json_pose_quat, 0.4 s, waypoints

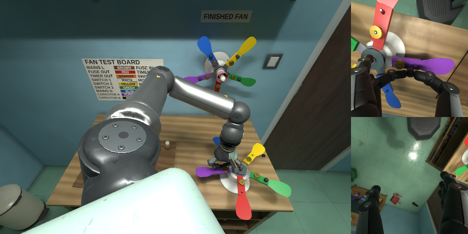R 522 -270 454, 0 0 -100, 0 100 0, 126, tips 0 -75 145, 23 74 147, 0 74 147, -23 74 147. L 440 314 143, 3 -1 -100, -94 34 -3, 12, tips 0 17 129, 23 -82 143, 0 -12 130, -23 -87 141. Base. Head 64 42. Camera 92 76 785, 32 66 -67, 90 -44 0
{"right": {"position": [0.522, -0.270, 0.454], "rotation": [0.001, 0.000, -1.000, 0.001], "gripper": 0.126, "thumb": [0.000, -0.075, 0.145], "index": [0.023, 0.074, 0.147], "middle": [0.000, 0.074, 0.147], "ring": [-0.023, 0.074, 0.147]}, "left": {"position": [0.440, 0.314, 0.143], "rotation": [0.010, -0.573, 0.819, -0.014], "gripper": 0.012, "thumb": [0.000, 0.017, 0.129], "index": [0.023, -0.082, 0.143], "middle": [0.000, -0.012, 0.130], "ring": [-0.023, -0.087, 0.141]}, "base": [0.000, 0.000, 0.000], "head": [1.114, 0.739]}

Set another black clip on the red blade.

{"right": {"position": [0.522, -0.271, 0.453], "rotation": [0.001, 0.000, -1.000, 0.000]}, "left": {"position": [0.458, 0.215, 0.143], "rotation": [0.011, -0.453, 0.891, -0.011], "gripper": 0.000, "thumb": [0.000, 0.015, 0.127], "middle": [0.000, -0.008, 0.128], "ring": [-0.023, -0.091, 0.138]}}
